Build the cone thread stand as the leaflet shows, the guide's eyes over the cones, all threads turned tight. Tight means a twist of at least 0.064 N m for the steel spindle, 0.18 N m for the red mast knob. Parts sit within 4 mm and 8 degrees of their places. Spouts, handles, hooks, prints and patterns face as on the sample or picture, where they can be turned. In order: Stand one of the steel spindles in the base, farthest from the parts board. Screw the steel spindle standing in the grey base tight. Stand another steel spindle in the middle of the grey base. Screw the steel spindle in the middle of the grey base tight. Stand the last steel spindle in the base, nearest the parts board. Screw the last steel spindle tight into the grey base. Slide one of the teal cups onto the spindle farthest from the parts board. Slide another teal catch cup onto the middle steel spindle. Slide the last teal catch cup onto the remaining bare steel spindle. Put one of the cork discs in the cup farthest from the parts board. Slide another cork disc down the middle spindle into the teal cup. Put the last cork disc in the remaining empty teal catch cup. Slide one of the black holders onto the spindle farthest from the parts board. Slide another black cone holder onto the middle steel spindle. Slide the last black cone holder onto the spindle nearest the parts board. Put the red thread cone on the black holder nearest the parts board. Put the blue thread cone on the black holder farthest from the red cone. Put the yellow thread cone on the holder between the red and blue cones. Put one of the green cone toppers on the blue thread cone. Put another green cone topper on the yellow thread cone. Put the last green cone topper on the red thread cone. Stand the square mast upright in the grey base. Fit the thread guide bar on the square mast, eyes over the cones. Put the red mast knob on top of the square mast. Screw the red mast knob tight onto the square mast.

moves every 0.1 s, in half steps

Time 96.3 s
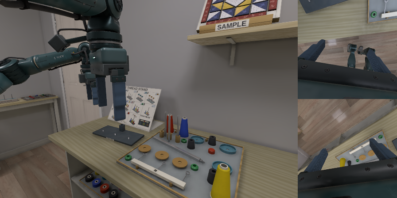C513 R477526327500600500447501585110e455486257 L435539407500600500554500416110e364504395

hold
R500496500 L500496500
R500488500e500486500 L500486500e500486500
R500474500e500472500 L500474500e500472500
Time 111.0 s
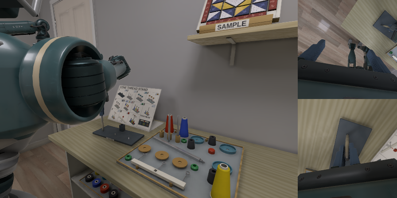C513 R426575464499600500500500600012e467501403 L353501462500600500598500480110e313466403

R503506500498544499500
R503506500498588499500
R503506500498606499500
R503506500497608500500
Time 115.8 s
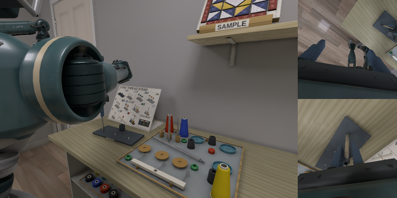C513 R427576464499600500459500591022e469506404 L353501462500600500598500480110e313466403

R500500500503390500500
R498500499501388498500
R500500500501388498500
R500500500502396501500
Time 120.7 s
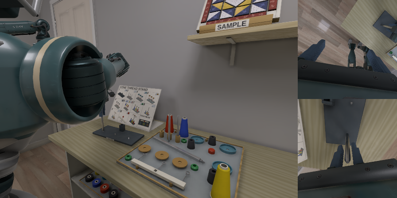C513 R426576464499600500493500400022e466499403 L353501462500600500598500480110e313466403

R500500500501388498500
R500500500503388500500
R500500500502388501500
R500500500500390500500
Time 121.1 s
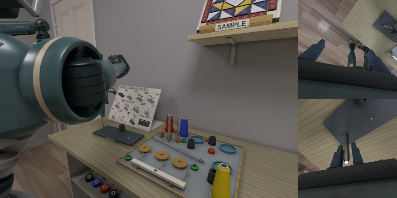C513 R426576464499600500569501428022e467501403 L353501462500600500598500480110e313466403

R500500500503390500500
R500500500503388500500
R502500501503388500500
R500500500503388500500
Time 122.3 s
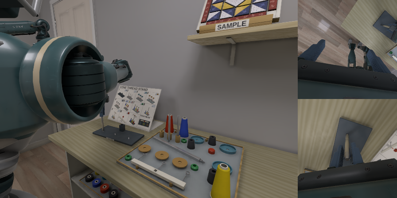C513 R426576464500600500489500599022e469506404 L353501462500600500598500480110e313466403

R500500500503388500500
R500500500503388500500
R500500500500390500500
R500500500500390500500
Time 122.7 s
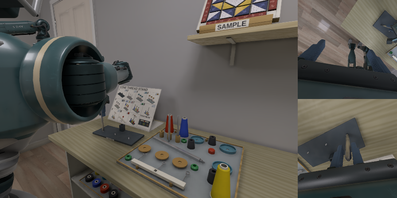C513 R426576464500600500419500559022e469507404 L353501462500600500598500480110e313466403

R500500500503396500500
R500500500503434500500
R500500500500476500500
hold
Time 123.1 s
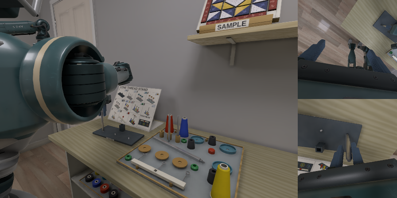C513 R426576464499600500401499513022e470508404 L353501462500600500598500480110e313466403

R500500500500500500478
hold
hold
hold
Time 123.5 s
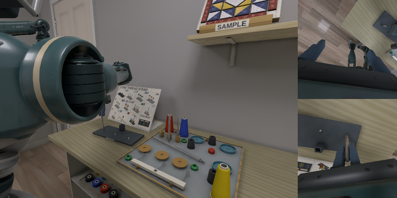C513 R426576464500600500401500513012e469508404 L353501463500600500598500480110e313466403

R504500501500508500500
R504500501499546502500
R504500501499588502500
R504500501499610502500e503488500 Le500502500
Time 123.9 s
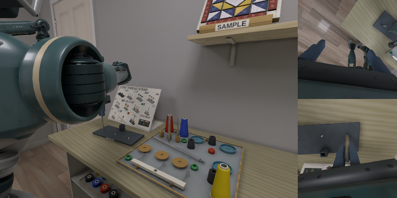C513 R426576464500600500410500543012e469508404 L353501462500600500598500480110e313466403

R504500501499614502500
R504500501499614502500
R504500501499614502500
R504500501499614502500
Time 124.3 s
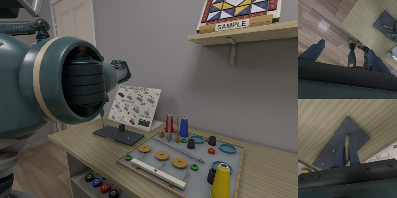C513 R426576464501600500471500596012e468506404 L353501462500600500598500480110e313466403

R504500501499614502500
R504500501499614502500
R504500501499614502500
R504500501499614502500
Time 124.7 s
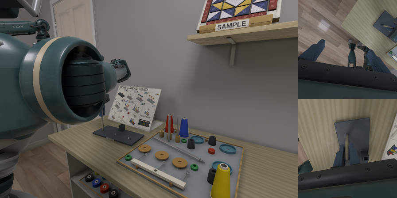C513 R426576464501600500551500586012e468505404 L353501462500600500598500480110e313466403

R504500501499614502500
R504500501499614502500e503490497
R504500501497614503500
R503500500497614503500
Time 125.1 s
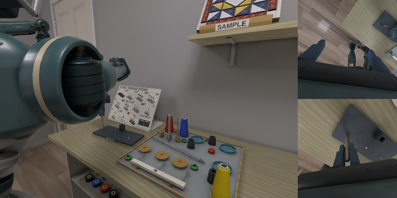C513 R426576464500600500598499520012e467503404 L353501462500600500598500480110e313466403

R503502500497614503500
R503502500497614503500
R503502500497614503500e498490499
R503502500497614503500
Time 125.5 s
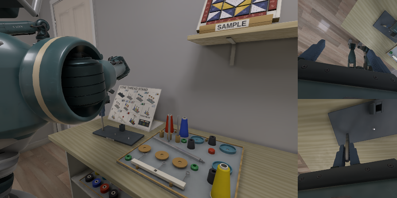C513 R426576464501600500581500441012e466501403 L353501462500600500598500480110e313466403

R503502500497614503500
R503502500497614503500
R503502500499614502500
R503502500499614502500
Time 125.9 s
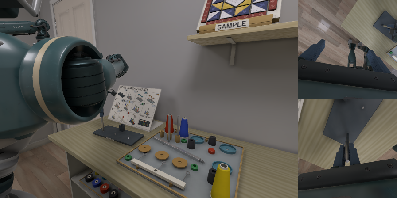C513 R426576464500600500511500401012e465500403 L353501462500600500598500480110e313466403

R503502500499612502500
R504502498499612502500
R504502498499606502510
R504502498499568502500
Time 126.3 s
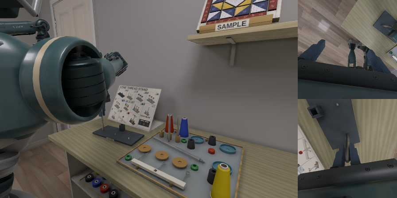C513 R426576464501600500436501423018e464498403 L353501462500600500598500480110e313466403

R500500500499526502500
hold
hold
hold
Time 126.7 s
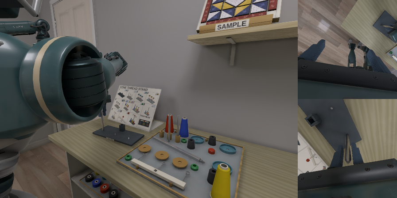C513 R426576464500600500427500431022e464498403 L353501462500600500598500480110e313466403

hold
R502500501502454501500e500496500
R502500501502408501500
R500498500503390500500
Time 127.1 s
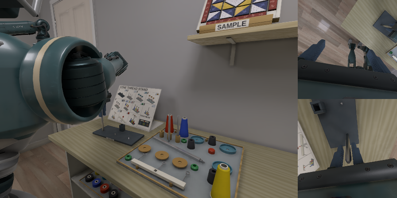C513 R426576464499600500463500407022e464498403 L353501462500600500598500480110e313466403

R500500500503388500500
R500500500501388498500
R500500500500390500500
R500500500502390501500
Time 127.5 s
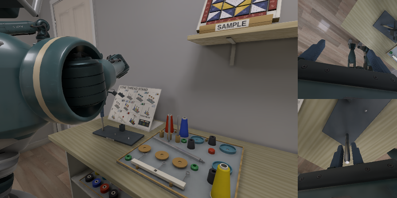C513 R426576464499600500543500410022e466500403 L353501462500600500598500480110e313466403

R500500500503388500500
R500500500503388500500
R500502500503388500500
R500500500503388500500
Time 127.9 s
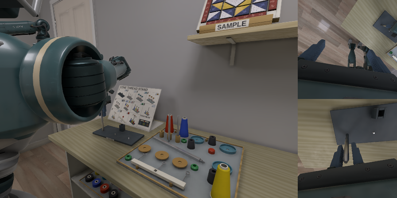C513 R426576464499600500596501472022e467502403 L353501462500600500598500480110e313466403

R500500500501388498500
R500500500500390500500
R500500500502390501500
R502500501503388500500
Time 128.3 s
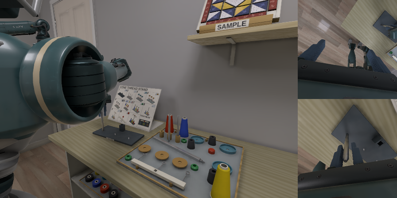C513 R427576464499600500586501551022e468504404 L353501462500600500598500480110e313466403

R500500500503388500500
R498500499503388500500
R500500500500388500500
R500500500501388498500e497502500
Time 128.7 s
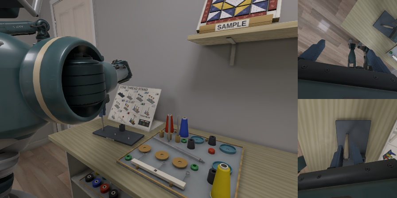C513 R427576464500600500520500598022e469506404 L353501462500600500598500480110e313466403

R499500502503390500500
R500500500502390501500
R500500500500388500500
R500500500503388500500
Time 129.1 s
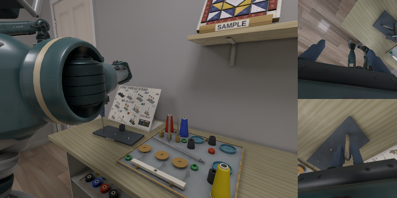C513 R426576464499600500441500581022e469507404 L353501462500600500598500480110e313466403

R500500500503388500500
R500500500501388498500
R500500500501396498500
R500500500500434500500
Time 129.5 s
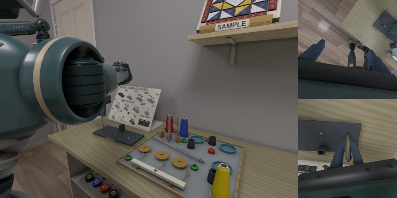C513 R426576464500600500401500517022e469508404 L353501462500600500598500480110e313466403

hold
R500500500
R498500499500500500478
hold
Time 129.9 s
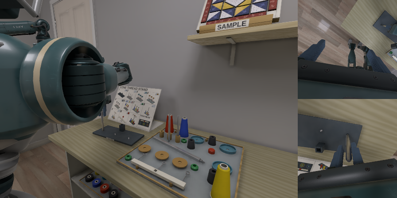C513 R426576464500600500401500513022e469508404 L353501462500600500598500480110e313466403

hold
hold
hold
hold
hold
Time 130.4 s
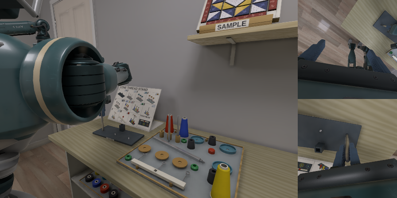C513 R426576464500600500401500513012e469508404 L353501463500600500598500480110e313466403

hold
R504500501502508501500
R504500501500546503500
R504500501499588502500e503490500 Le500498500
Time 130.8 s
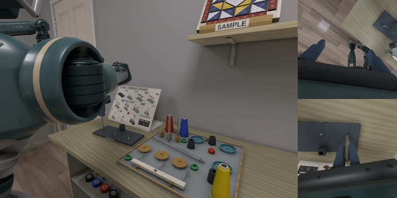C513 R426576464500600500406500535012e469508404 L353501462500600500598500480110e313466403

R504500501499610502500
R504500501499614502500
R504500501499614502500
R504500501499614502500
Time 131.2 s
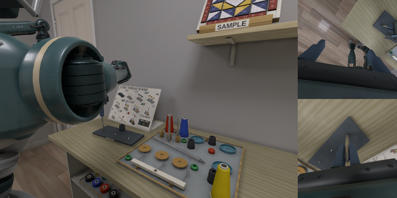C513 R426576464500600500462500592012e468506404 L353501462500600500598500480110e313466403

R504500501499614502500
R504500501499612502500
R504500501499612502500
R504502501499614502500
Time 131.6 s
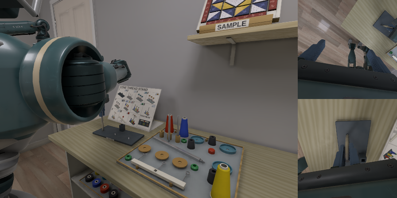C513 R426576464500600500542500591012e468505404 L353501462500600500598500480110e313466403

R504502501499614502500
R504502501499614502500
R504502501497614503500e501490498
R503502500497614503500
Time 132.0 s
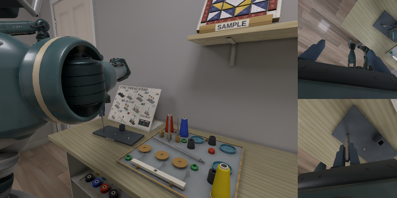C513 R426576464500600501595500530012e467504404 L353501462500600500598500480110e313466403

R503502500497614503500
R503502500497614503500
R503502500497612503500
R503502500497612503500
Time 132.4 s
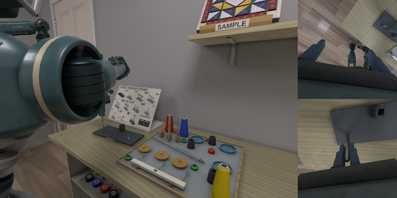C513 R426576464501600501587500450012e467502404 L353501462500600500598500480110e313466403

R503502500497614503500
R503502500497614503500
R503502500497614503500e497488497
R503502500497614503500
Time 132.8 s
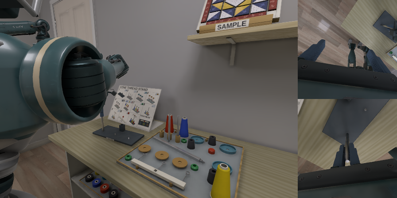C513 R426576464500600500521500402012e465500403 L353501462500600500598500480110e313466403

R503502500499614502500
R503502500499612502500
R503502500499612502500
R504502498499606502510
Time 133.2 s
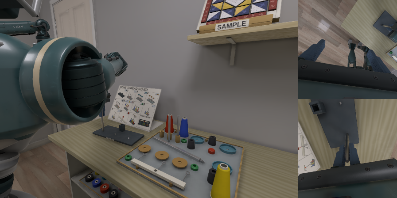C513 R426576464500600501443501418012e464498403 L353501462500600500598500480110e313466403

R504502498499568502500
R502502501499526502500
R499500502
R498500499
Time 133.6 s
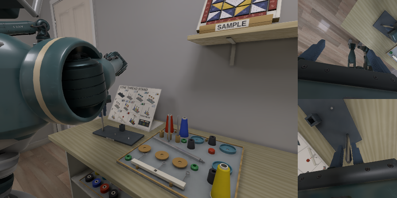C513 R426577464500600500427500431022e464498403 L353501462500600500598500480110e313466403

hold
hold
hold
R500500500500454500500
R500500500502408501500
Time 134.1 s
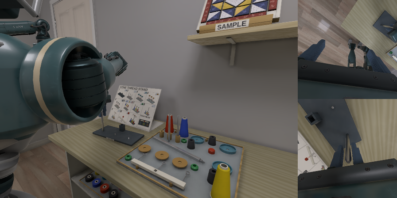C513 R426577464500600500437500422022e464498403 L353501462500600500598500480110e313466403

R500500500503390500500
R500500500503388500500
R500502500501388498500
R502502501501390498500
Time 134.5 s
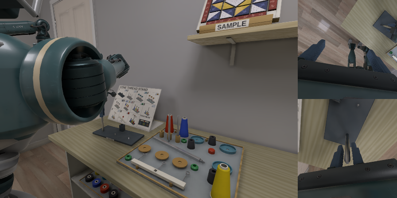C513 R426577464500600500514500401022e466500403 L353501462500600500598500480110e313466403

R500500500502388501500
R500500500502388501500
R500500500503388500500
R500498500503388500500
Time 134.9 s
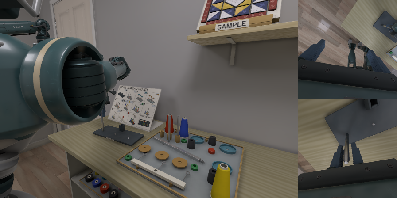C513 R426577464499600500583501444022e467502403 L353501462500600500598500480110e313466403

R500500500501388498500e501504498
R500500500501390498500
R500500500502390501500
R500500500502388501500
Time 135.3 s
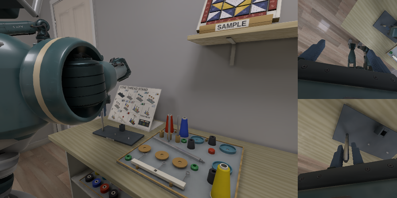C513 R426577464499600500597501522022e468504404 L353501462500600500598500480110e313466403

R500500500503388500500
R500500500503388500500
R502500501503388500500
R500500500500390500500
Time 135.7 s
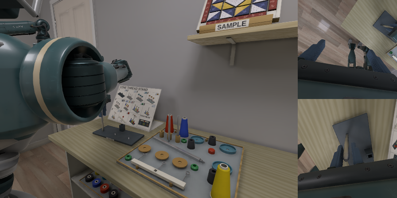C513 R426577464499600500549500587022e469505404 L353501462500600500598500480110e313466403

R500500500501390498500
R498500499503388500500e502500501
R500500500503388500500
R500500500500388500500
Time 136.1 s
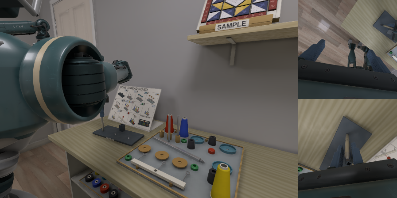C513 R426576464500600501469499595022e469506404 L353500462500600500598500480110e313466403

R500502500500388500500
R499500502503388500500
R502500501503390500500
R500500500502396501500
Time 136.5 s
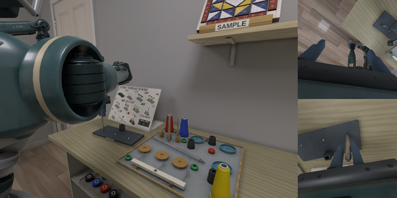C513 R426577464499600500409499541022e469508404 L353501462500600500598500480110e313466403

R500500500500434500500
hold
hold
R500500500500500500478
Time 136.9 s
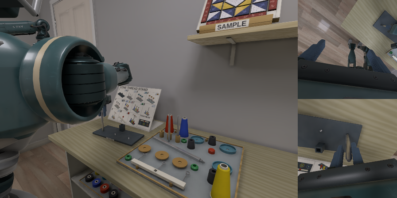C513 R426577464499600500401499513022e469508404 L353501462500600500598500480110e313466403

hold
hold
hold
R504500498502508501500
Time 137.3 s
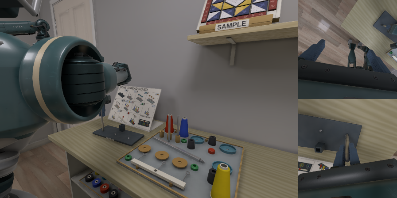C513 R426577464500600500401500513012e468508404 L353501463500600500598500480110e313466403

R504500498502546501500
R504500498499588502500
R504500498499610502500
R504500498499614502500e501488498
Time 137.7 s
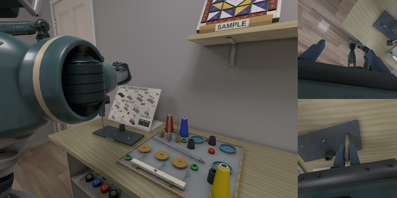C513 R426577464500600500421500561012e469508404 L353501462500600500598500480110e313466403

R503500500499614502500
R503500500499614502500
R503500500499614502500
R503500500499612502500
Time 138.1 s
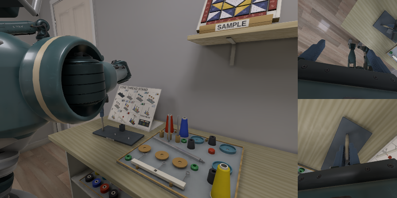C513 R426577464500600500492500600012e468506404 L353501462500600500598500480110e313466403

R503500500499612502500
R503500500499614502500
R503502500499614502500
R503502500499614502500
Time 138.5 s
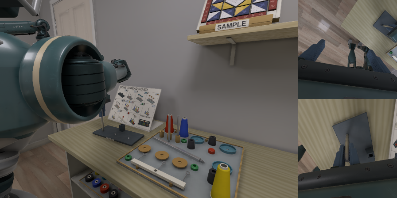C513 R426577464500600500568499573012e468505404 L353501462500600500598500480110e313466403

R504502501497612503500
R504502501497612503500
R504502501497614503500e498488499
R504502501497614503500
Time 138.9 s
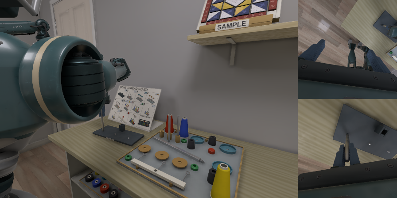C513 R426577464500600500600500499012e467503404 L353501462500600500598500480110e313466403

R504502501497614503500
R504502501497614503500
R504502501497612503500
R504502501499612502500
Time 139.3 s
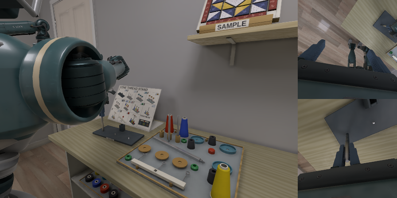C513 R426577464500600500567500426012e466501403 L353501462500600500598500480110e313466403

R504502501499614502500
R504502501499614502500
R506502500499614502500
R506502500499614502500
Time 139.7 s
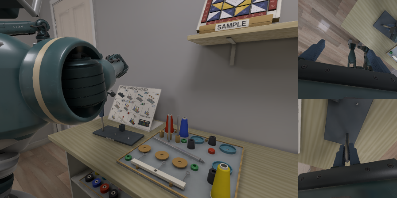C513 R426577464500600500490500400012e465500403 L353501462500600500598500480110e313466403

R506502500499612502500
R504502498499604502510
R504502498499568502500
hold
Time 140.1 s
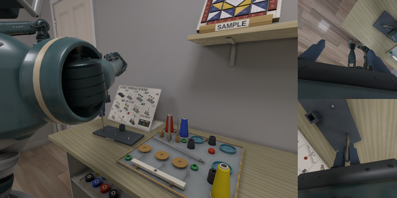C513 R426577464500600501429501429012e464498403 L353501463500600500598500480110e313466403

R504502498499506502500
hold
hold
hold
